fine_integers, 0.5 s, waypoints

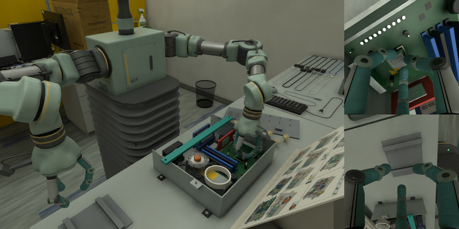R 401 -453 170, 0 -1 -100, -74 67 0, 45, tips 0 -30 147, 26 15 146, -26 15 147. L 550 91 39, 1 -16 -99, 4 -99 16, 22, tips 0 13 143, 21 -7 146, -22 -7 146. Base. Camera 833 -525 587, -62 59 -51, 70 72 -2
40145,-45349,16986,12725,-28705,76,4472,0,-2999,14674,2633,1547,14637,-2641,1538,14658,54968,9123,3909,29809,599,123,2228,0,1274,14324,2087,-672,14642,-2160,-716,14638,0,0,0

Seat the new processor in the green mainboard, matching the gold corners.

40126,-45312,17014,12720,-28707,83,4537,0,-3008,14674,2628,1552,14639,-2578,1500,14661,54985,9073,2913,29795,611,127,800,0,1256,14317,835,-442,14187,-891,-547,14178,9,16,-3
